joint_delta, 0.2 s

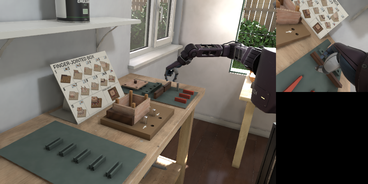R joints 108 101 -109 115 66 -58 35, 398 -445 137, 0 0 -100, 97 -25 0, 15, tips 13 20 104, 13 59 105, 6 36 63, -8 34 55, -18 33 50. Torso joints 707. Base. Camera 614 817 549, -2 -93 -37, -100 0 5

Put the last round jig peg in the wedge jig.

R539560468447510512434500t500500500i500499500m500500500r500500500l500500499 T503 B500500500
